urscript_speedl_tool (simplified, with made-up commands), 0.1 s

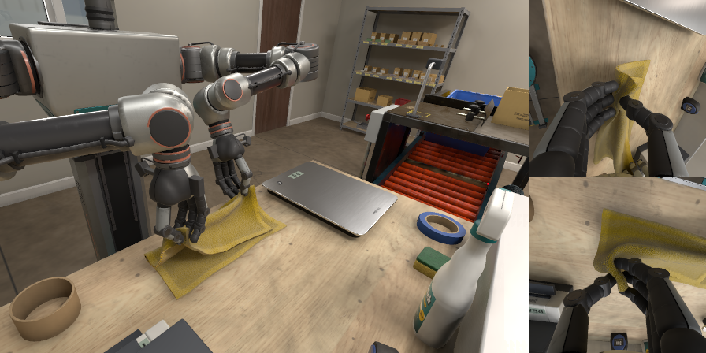R -129 348 405, 5 100 -4, 45 1 89, 3, tips 0 -9 144, 23 6 146, 0 12 148, -23 7 145. L -34 367 614, 36 88 -30, 68 -47 -56, 7, tips 0 12 145, 23 -9 146, 0 -13 148, -23 -10 146. Camera 445, 4 46 89, 100 -8 0

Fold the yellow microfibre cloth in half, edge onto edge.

right: speedl(in_tool([0.088, 0.029, -0.184, 0.05, -0.30, 0.19]), a=5)
right: rq_move(255)
right: set_thumb([0.000, 0.000, 0.000])
right: set_index([0.000, 0.011, 0.001])
right: set_middle([0.000, 0.000, 0.000])
right: set_ring([0.000, 0.012, 0.009])
left: speedl(in_tool([-0.018, 0.004, -0.118, 0.36, 0.00, 0.03]), a=5)
left: rq_move(255)
left: set_thumb([0.000, 0.000, 0.000])
left: set_index([0.000, 0.000, 0.000])
left: set_middle([0.000, 0.000, 0.000])
left: set_ring([0.000, 0.000, 0.000])
